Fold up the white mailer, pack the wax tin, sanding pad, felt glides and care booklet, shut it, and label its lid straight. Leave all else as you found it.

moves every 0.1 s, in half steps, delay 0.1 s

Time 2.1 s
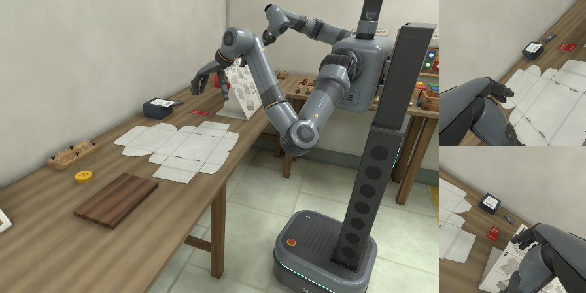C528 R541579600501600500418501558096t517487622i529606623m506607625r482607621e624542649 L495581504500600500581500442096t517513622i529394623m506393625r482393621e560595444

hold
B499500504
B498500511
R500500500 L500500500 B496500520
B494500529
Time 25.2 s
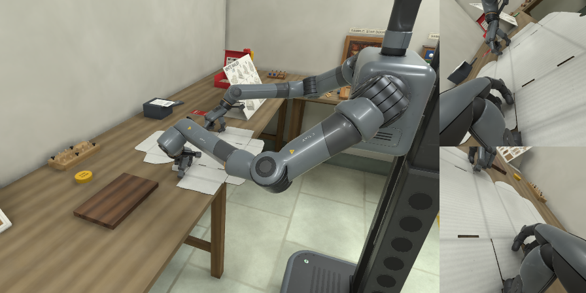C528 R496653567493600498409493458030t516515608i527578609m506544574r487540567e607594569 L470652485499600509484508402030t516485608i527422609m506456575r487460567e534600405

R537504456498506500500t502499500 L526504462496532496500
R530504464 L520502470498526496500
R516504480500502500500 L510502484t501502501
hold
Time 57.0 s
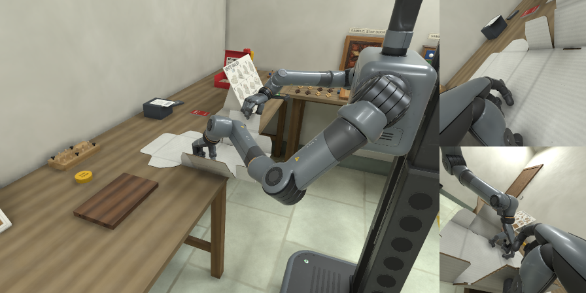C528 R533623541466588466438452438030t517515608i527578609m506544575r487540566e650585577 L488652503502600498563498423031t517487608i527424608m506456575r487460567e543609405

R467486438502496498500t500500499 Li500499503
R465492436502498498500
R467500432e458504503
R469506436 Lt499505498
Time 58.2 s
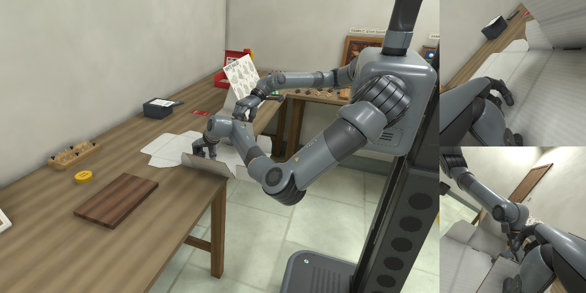C528 R524620520469589467440455434029t518515608i527578609m506544575r487540567e638585579 L488652503502600499563498423031t517488608i527424609m506456575r487460567e543609405

R533506576 Lt498504498
R533506572504500494500 Li500497503
R533500568508500490500
R525484558514502484500e516446514
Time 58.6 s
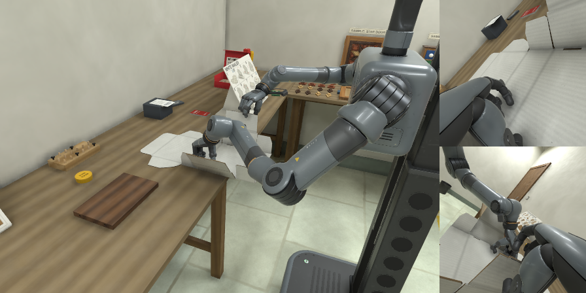C528 R532619538470590469439457434030t518514608i527578609m506544575r487540567e647581580 L488652503502600499564498423031t517487608i527424609m506456575r487460567e543609405

R517470544520504480500
R504468520520510478500
R494474500518518478500
R488476490516520480500
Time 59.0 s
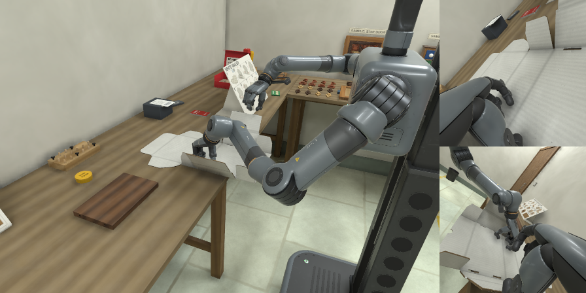C528 R537614548481596482431474432030t518514608i527578609m506544575r487540567e648569583 L488652503501600499564498423031t517487608i527424609m506456575r487460567e543609405

R486478488514520482500
R490488492510512488500
R494498498504504496500
hold
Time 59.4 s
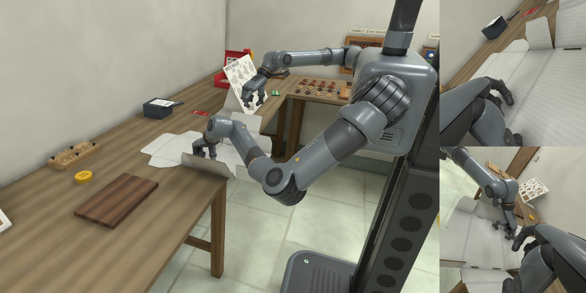C528 R536609546492599494421490440030t518514608i527578609m506544575r487540567e644562584 L488652503501600499564498423031t517487608i527424609m506456575r487460567e543609405

hold
hold
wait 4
Rt499500501i500501502m500500501
Rt499496507i500507509m500501511r500499505
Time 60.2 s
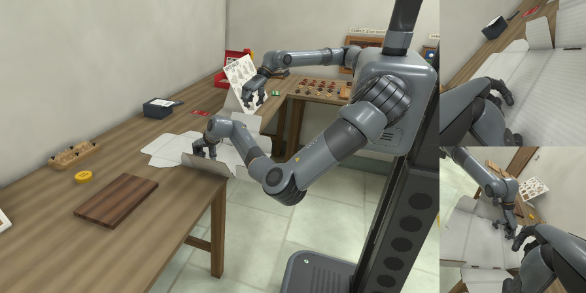C528 R536609546492599494421490440030t518514608i527578609m506544575r487540567e644562584 L488652503501600499564498423031t517487608i527424609m506456575r487460567e543609405

Rt499487513i501517515m500510531r500501524
Rt500477513i502522513m500538546r499528549
Rt500477507i501517506m500560537r496555549
Rm500553518r495564529
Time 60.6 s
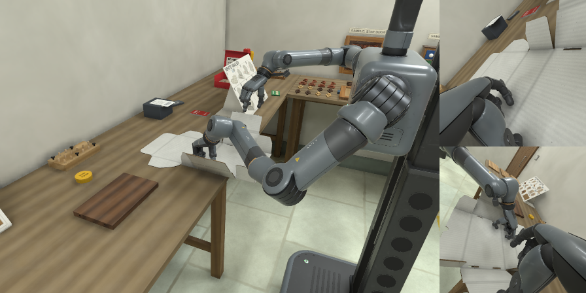C528 R536610546492599494421490440068t517497623i528600625m506563616r487550605e644562584 L488652503501600499564498423031t517487608i527424609m506456575r487460567e543609405

Ri500504499m500526502r497539507
Rm500511500r498517498
Rm500504500r499507498 Li500497503
R496506482500510500500t500504501i500496501m500498500r500500499 L504528490t499505499i501495503
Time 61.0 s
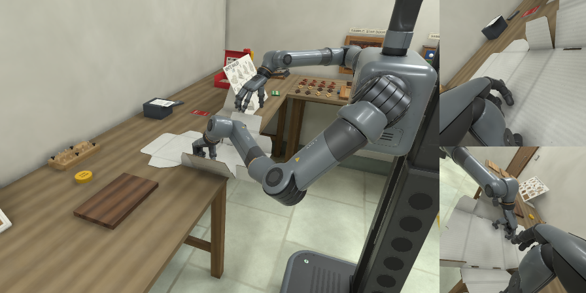C528 R536609546492599494421490440096t517487622i529605624m506603624r483601622e644562584 L488652503501600499564498423031t517487608i527424609m506456575r487460567e543609405

R501510450500524498500i500496501 L504520490
R505510424500534498500t500504501i500496501 L502512490i500494503
R505508416500538500500t500502501 L502504492
R503508424500530502500e480580488 L500500494498502498500t500501498
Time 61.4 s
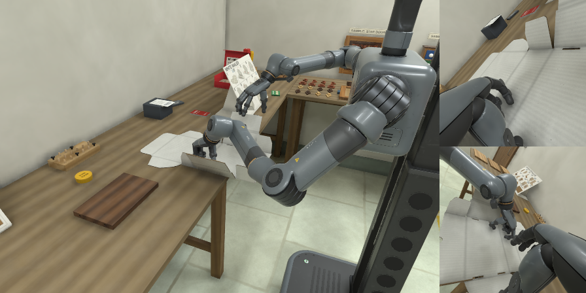C528 R537611535492600496411491456093t517491623i529601625m506602624r482602621e644563584 L489651503502600498563497423036t516490609i527421610m506456575r487460567e543609404

R499506448500518502500e482628470 L498502498498506498500t501496499i500498501
R498506472500512502500e489656444 L498502500498510500500t501495499i500499500
R498508482502510502500e485672410 L500502500498512500500t501496499i500499500
R502508482502512500500e480672378 L500502500498510500500i500500499
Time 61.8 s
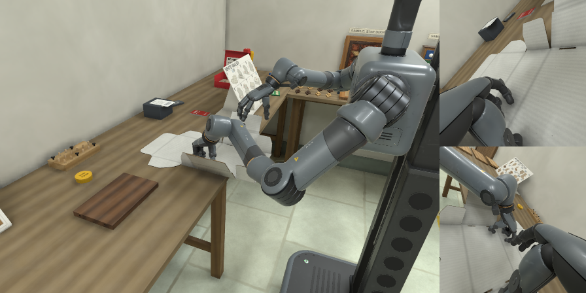C528 R537612525490599497406490468093t517492623i529601625m506602624r483602621e641588578 L489651502502600498560497420033t516487608i527420611m506456575r487460567e542608404

R504508482500512500500e478636370 L500500498498510500500i500501500
R504508480500512500500e480596384 L500500498500510500500i500502499
R502518468502516502500e489570388 L500498502500518500500
R503532448502526504500e509548404 L500498504500528500500i500502499
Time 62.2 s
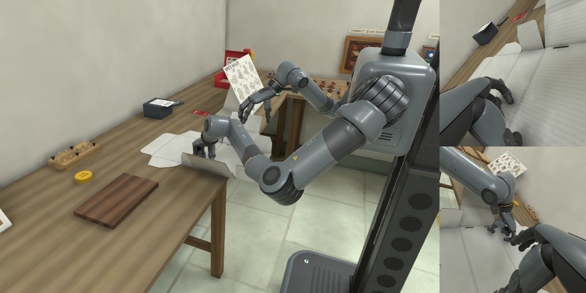C528 R538613521489599497403489477092t517492623i529601625m506602624r483602621e637617552 L489651502502600497554496416031t517485608i527420610m506456575r487460567e541607403

R503544436502532510500e531528430 L498496502500534500500
R503556434502532514500 L498496500500536500500
R501564438502532516500 L500494502500536500500
R499568440504534518500 L500496504498536500500
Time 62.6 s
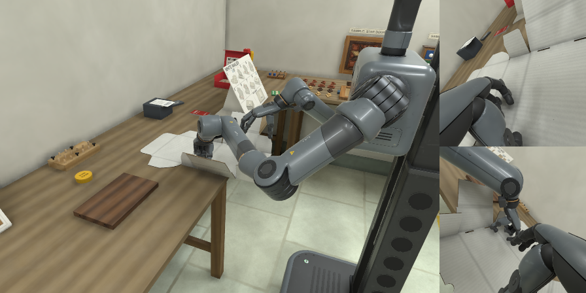C528 R538623509483599501401483499092t517492623i529601625m506602624r483602621e643625534 L489650503501600496532496405030t517485608i527422609m506456575r487460567e537603403

R499570442504532520500 L498500502498534498500
R499572444504530522500 L498504500500530498500
R495572452504530524500e531498452 L500514500500520500500
R488572462508526526500 L500526500500508500500
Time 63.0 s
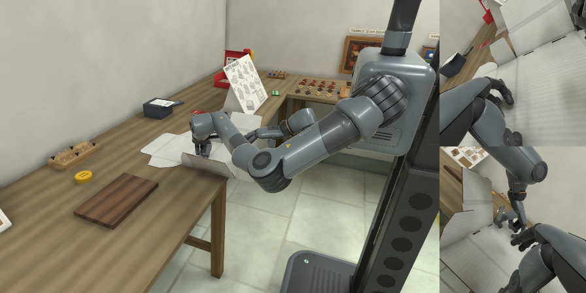C528 R538640494468594510409467525092t517492623i529601625m506602624r483602621e653627521 L488651503500600495504495400030t517485608i527422609m506456575r487460567e533599405

R484570476508518522500 L500524502500502500500
R478562492504510514500 L500522498
R478542504502506506500
R488520506500502502500 Li500498502
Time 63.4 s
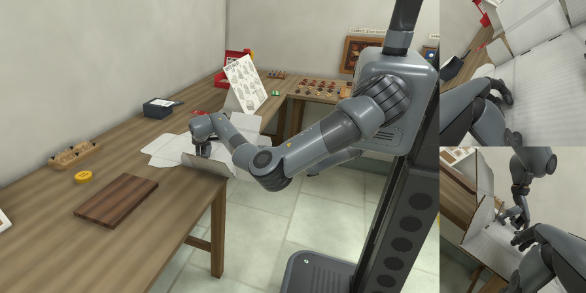C528 R535652490458589518418454534092t517492623i529601625m506602624r483601621e654627515 L488652504500600496502496400029t517485608i527424607m506456575r487460567e533599406

Li500498503
hold
Lt500499500
Li500497504
hold
R498500504 Li500496504
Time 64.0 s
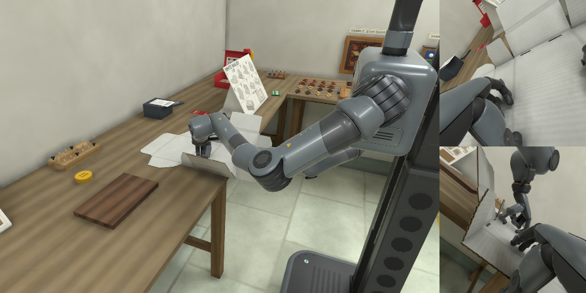C528 R533654490457588518419453534092t517492623i529601625m506602624r483601621e653627516 L488652504500600497502497400029t517485608i527424607m506456575r487460567e533599406

hold
Li500494504
Li500494505
Lt500501501
Rt500503500i500498500m500497500r500497500 L500522496496500500500i501493505
Rt500505500i500495500m500495500r500495500 L500524496500500500500
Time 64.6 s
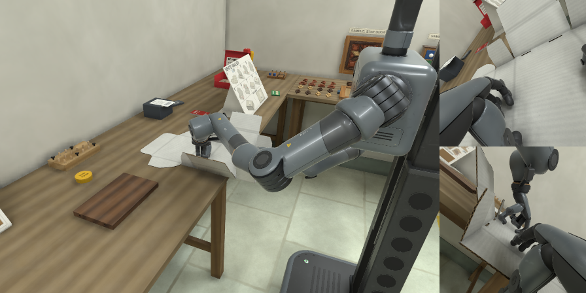C528 R534654491457588518419453534092t517492623i529601625m506602624r483601621e653627516 L488652504500600497502497400028t517484608i527425608m506456575r487460567e533599406

Rt500505500m500495500r500495500 L500526494502498498500i501492504
R496500502t500504500i500496500m500495500r500495500 L500528496500498498500i501491504
R494498504t500504500i500496500m500495500r500495500
R492496504500500498500t500505500i500496500m500495500r500495500 Li501491504
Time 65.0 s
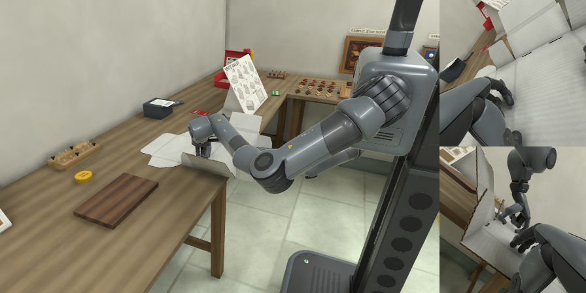C528 R534654491457588518419453534082t517497624i528596625m506597624r483597621e653627516 L488652504500600500502500400027t517484607i527424609m506456575r487460567e534599405

R492496504498500496500i500496500m500495500r500495500 Lt501502501
R490494504496500492500t500504500i500496500m500495500r500495500e488504500 Li501490504
R490492504494500488500t500499500i500496500m500495500r500495500e480504506 Lt501503501
R490490504492500484500i500496500m500495500r500495500e472504512 Li501489504
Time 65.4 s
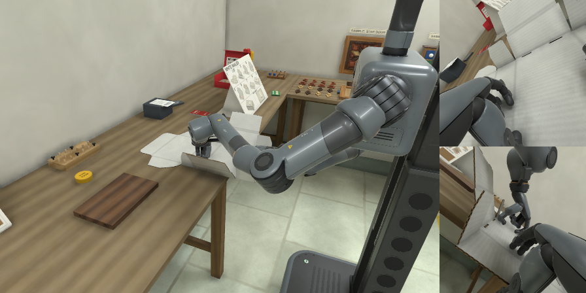C528 R533653491459590517417456535072t517502624i528591625m506590624r484590621e652627515 L488652504500600501502501400027t517484607i527424609m506456575r487460567e534599405

R490490506490500480500i500496500m500495500r500495500e464504516 Lt500503501
R490490506490500478500i500496500m500495500r500495500e458504517 Lt500504501
R488490506490500476500i500496500m500495500r500495500e454504519
R488492506490500476500i500496500m500495500r500495500e450502519 Li501489503
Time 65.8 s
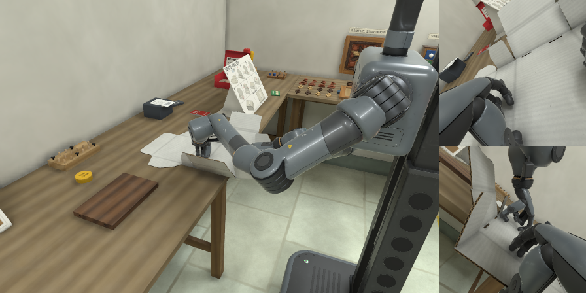C528 R532651491470595512413467537072t517498623i527586625m506586624r484585621e645628519 L488652504500600500502500400028t518484608i527423609m506456575r487460567e534599405

R488492508490500478500t500503501i500496500m500495500r500495500e452500519
R486494508490502478500i500495500r500495500e454500513 Lt500504501
R486496508492502480500i500495500m500495500r500495500e458498507
R486498508492500480500t500504501i500495500m500495500r500495500e460498506 Lt500505501i501492503
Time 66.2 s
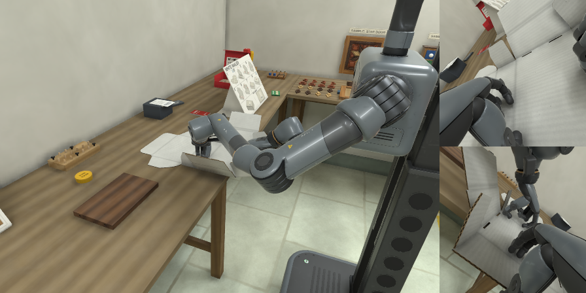C528 R531648491487599505409486539072t517494623i527581625m506583625r485578621e635628523 L488652504500600500502500400029t518484608i527421609m506456575r487460567e534599405

R484498508492500480500i500495500m500495500r500495500e460496506
R484496510492500480500i500495500m500495500r500495500e460496506 Li501493503
R484498510492500482500t500505501i499494500m500495500r500495500e460494506
R482498508492502484500i499494500m500495500r500495500e464494506 Lt499505500
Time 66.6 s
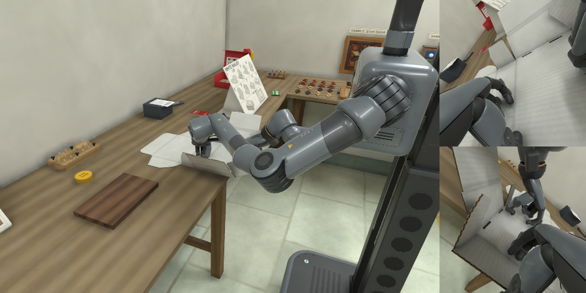C528 R530647492500600500408500539068t517493623i526576625m506577625r485572621e628628524 L488652504500600500502500400030t518484608i527420610m506456575r487460567e534599406

R482498508492502484500t500505501i499494500m500495500r500495500e464492508 Li500494502
R484500510492500484500i499494500m500495500r500495500e466492510
R484502510494500486500i499494500m500495500r500495500e468492510 Li500495502
R484502510494502486500i499494500m500495500r500495500e468492510
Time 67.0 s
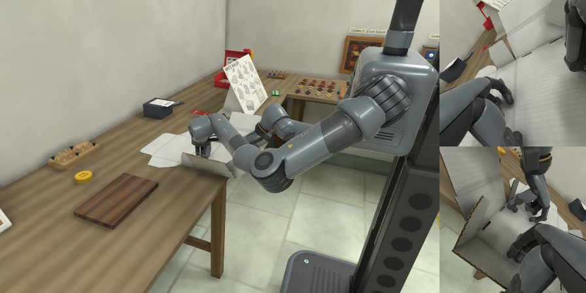C528 R529646492511599495408512538061t516493623i526569625m506571625r486566621e621626526 L488652504500600500502500400030t517485608i527421609m506456575r487460567e534599406

R484502508494502486500i499493500m500495500r500495500e468490510
R482504508494500486500i499493499m500495500r500495500e470490510 Li500496502
R482506510494500486500i499493499m500495500r500495500e472490510 Lt499505499
R484506510494502486500t501504501i499494500m500495500r500495500e472490510
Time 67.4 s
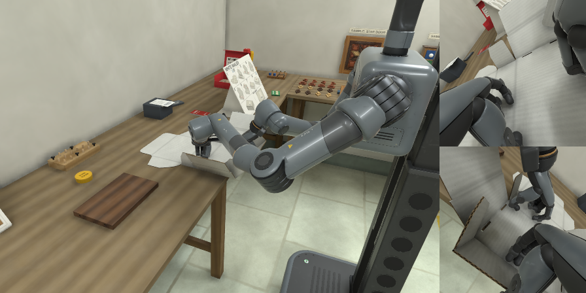C528 R528646493519598492410521538055t516493623i525562625m506566625r486560621e615624528 L488652504500600500502500400030t517485608i527421609m506456575r487460567e534599406

R484508510494502486500m500495500r500495500e474488512
R484510510496502488500i500495500m500495500r500495500e476488512 Li500497502
R484510510496502490500i500495500m500495500e480490512
Rt500505501m500495500
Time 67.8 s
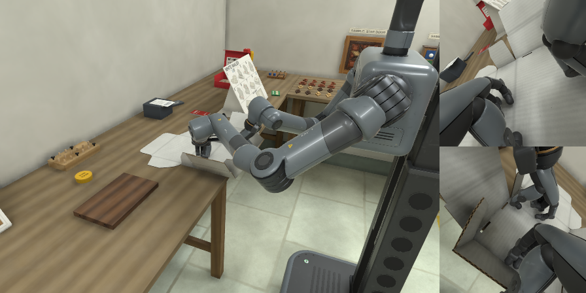C528 R526645493529595487412531536049t517492622i524555625m506559625r487554621e610622530 L488652504500600500502500400030t517485608i527421609m506456575r487460567e534599406

Rm500495500r500499500
Ri500498499m500497500r500499500 Lt500504499i500498502
Rt501522503i499490496m500497498r500496500
Rt501539501i499482491m500494495 Lt501503499
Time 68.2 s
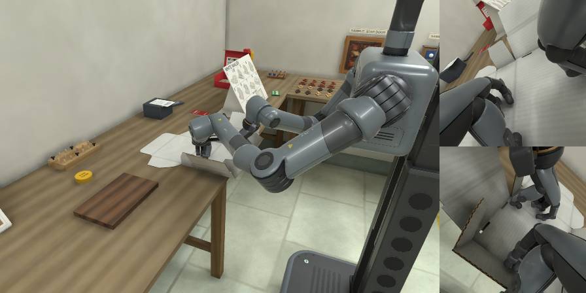C528 R526645494530594486413533536044t517491622i524551625m506553625r487552621e608621531 L488652504500600500502500400031t516486608i527421609m506456575r487460567e534599406

Rt503553497i498478488m500490494 Li500499502
Rm500493496
R498518502500500494500t504540488i498474485m500486496 L500528492
Rt503528488m500487497 Li500499501
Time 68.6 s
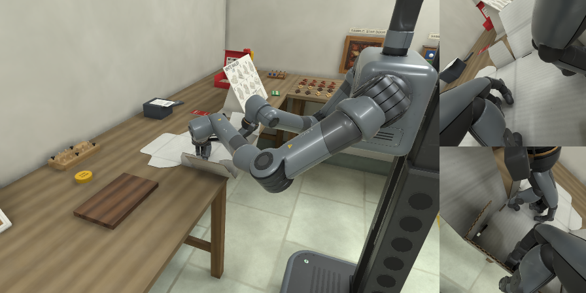C528 R524645494529595486413532537004t517526624i523546623m506548621r487548621e608621531 L488652504500600500502500400031t517486608i527421609m506456575r487460567e534599406

Rt502523490 Lt501502499i500500501
Rt503526489i498480488
hold
Lt500502499
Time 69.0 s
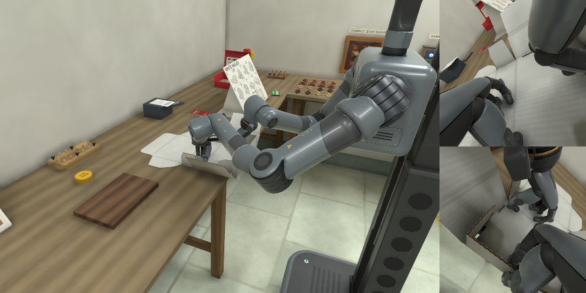C528 R524645495529595487413532537000t518529622i523543622m506545623r487548621e607621531 L489652504500600500502500400031t518486608i527421609m506456575r487460567e534599405

R508514498498500494500 Li500501502
hold
L498502500500500500500t499501499
hold
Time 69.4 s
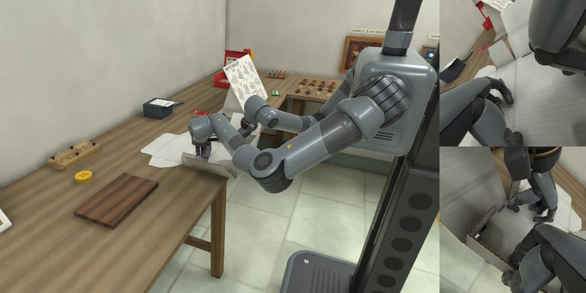C528 R524645495529595487413532537000t518529622i523543622m506545623r487548621e607621531 L489652504500600500502500400031t518486608i527421609m506456575r487460567e534599406

Lt499500499i500501501
hold
Lt500499500
L500500500500500500500
Li500500499
hold
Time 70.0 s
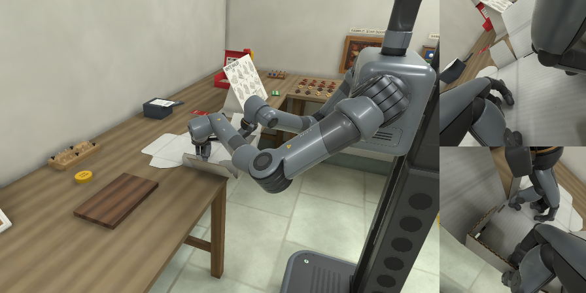C528 R524645494530594487413533537000t517528622i523542622m506543622r487548621e607621531 L488651504501600500501500400029t517485608i527423610m506456575r487460567e534599405

hold
R500506504 Lt500501500i500499500
R494502506e490492512 L500496500t500502501i500498501
R492500506i499483490e490492514 L500470498498498500500
L498442494
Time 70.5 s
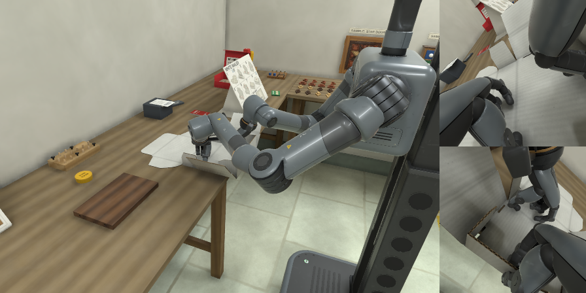C528 R523645495531594487413533537000t517528622i523542622m506543623r487548621e607620532 L489650504501600500501500400030t517486608i527422610m506456575r487460567e534599405

L492426490500502500500
L486422488504508498500
L470436482508516498500
L458456473512522496500
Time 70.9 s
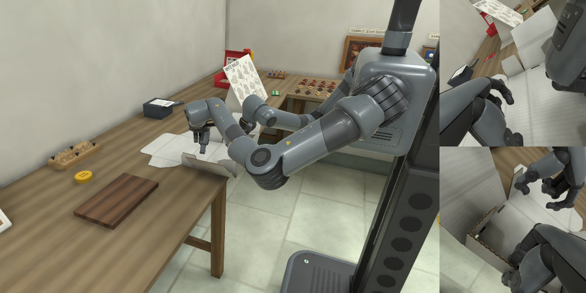C528 R523645495531594487413533537000t517528622i523542622m506543623r487548621e606620532 L486634502501600502498502400032t517486609i527421610m506456575r487460567e531595402

L446470465516526496500
L442476461518530496500
L441478459518530496500
L444486463516530496500
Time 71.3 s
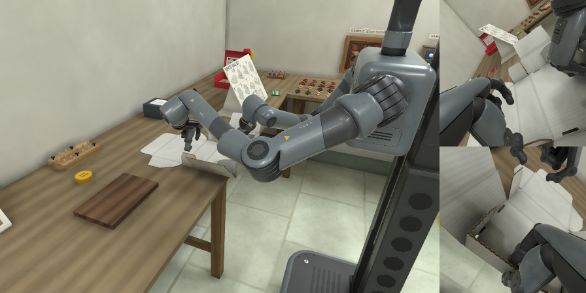C528 R523645495531594487413533537000t517528622i523542622m506543623r487548621e606620532 L476628495504599512480513403032t517486609i527421610m506456575r487460567e527589403

L458510477514524498500
L476532490510516498500
L488528496
L496510500500502500500
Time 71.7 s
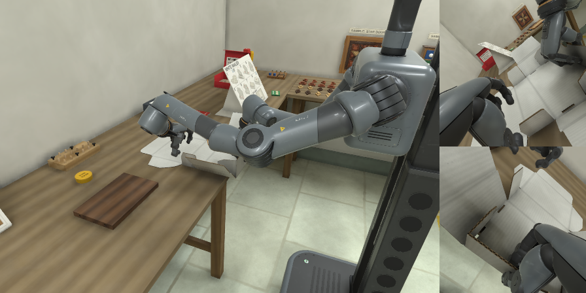C528 R523645495531594487413533537000t517528622i523542622m506543623r487548621e606620532 L468629490509597522464524410032t517486609i527421610m506456575r487460567e525585411

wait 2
Rt504528489m500491494
hold
L502500500
hold
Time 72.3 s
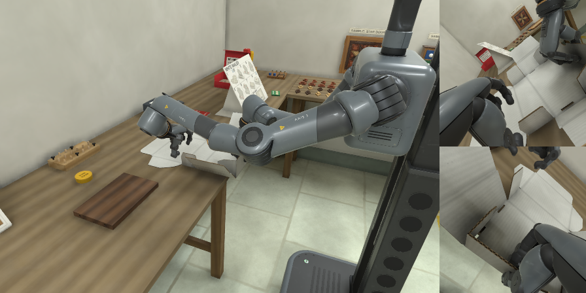C528 R523645495531594487413533537000t517528622i523542622m506543623r487548621e606620532 L467630490510597522463524410032t517486609i527421610m506456575r487460567e524584413

L502500500
hold
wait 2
L502522504502500500500t500495499i500505499
L502544508
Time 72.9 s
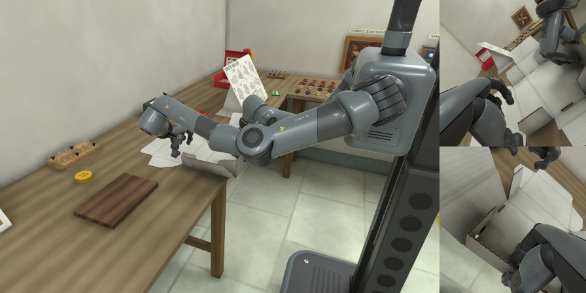C528 R523645495531594487413533537000t517528622i523542622m506543622r487548621e606620532 L468630490510597522463524410032t517486609i527421610m506456575r487460567e525585412

L504552510504500498500
L502546510504500498500t500496499i500505499
L502530506i500505500
Lt500497500i500505500
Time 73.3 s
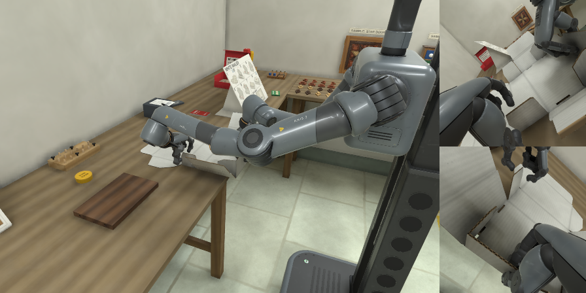C528 R523645495531594487413533537000t517528622i523542622m506543622r487548621e606620532 L468640492511596525463527411024t517481608i526427609m506456575r487460567e526587417

Lt500497500i500505500
Lt500497500i500505500
Lt500497500i500505500
Lt500497500i500505500
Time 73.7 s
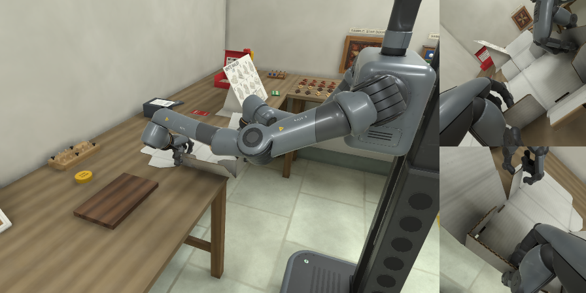C528 R523645495531594487413533537000t517528622i523542622m506543622r487548621e606620532 L468641492511596525463527411017t517478608i526433609m506456575r487460567e526587417

Lt500497500i500505500
Lt500497500i500505500
Lt500496500i500505500
Ri499484491m500490493 Lt500496500i500505500
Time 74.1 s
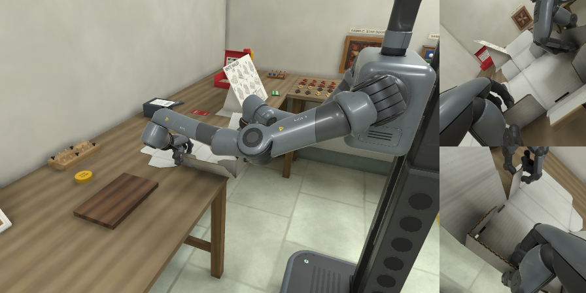C528 R523645495531594487413533537000t517528622i523542622m506543622r487548621e606620532 L468641492511596525463527411010t518474608i525439609m506456575r487460567e526587417

Lt500496500i500505500
Lt500496500i500505500
Lt500497500i500505500
Lt500496500i500505500
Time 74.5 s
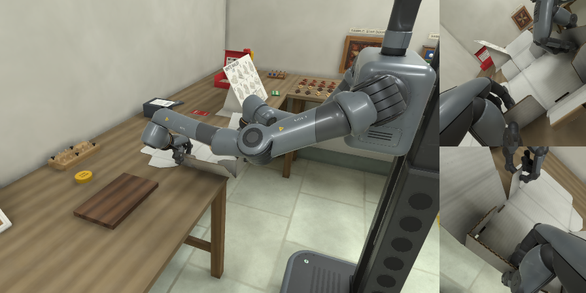C528 R523645495531594487413533537000t517528622i523542622m506543622r487548621e606620532 L468641492511596525463527411003t518470608i525444609m506456575r487460567e526587417

Lt500496500
Lt500495500
Lt500497498i500503498
L500502500t501492495i499508494m500500497r500500498
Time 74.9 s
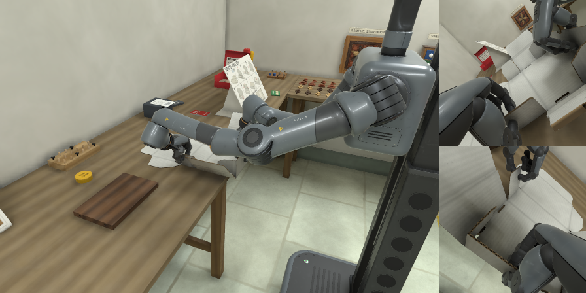C528 R523645495531594487413533537000t517528622i523542622m506543622r487548621e606620532 L468641492511596525463527411000t517466608i524449610m506456575r487460567e526587417

Lt502487493i499513490r500500497
Lt502486492i499514489m500500497
Lt502486493i499515490m500500497r500500497
Lt502486493m500500497r500500497
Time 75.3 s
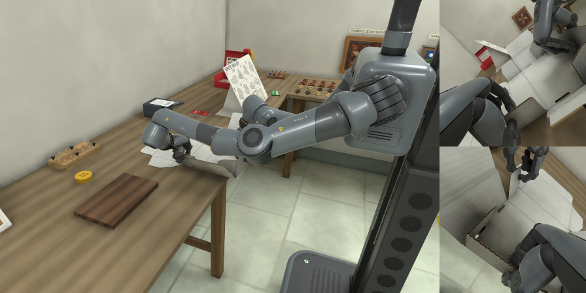C528 R523645495531594487413533537000t518528622i523542622m506543622r487548621e606620532 L468641493511596525463527411000t517465607i524449609m506456572r487460564e526587417

Lm500500497
Li499515489m500500497r500500497
hold
Lm500500497r500500497
L504494498496502508500
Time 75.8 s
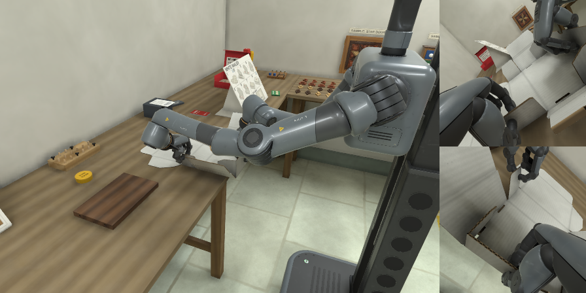C528 R523645495531594487413533537000t518528622i523542622m506543622r487548621e606620532 L468641493511596525464527411000t517465607i524450609m506456568r487460560e526587417

L518484500488504520500m500500497r500499498
L532476500482504530500
L540476498480500532500
L546480497486496532500m500499499r500499499e515512426
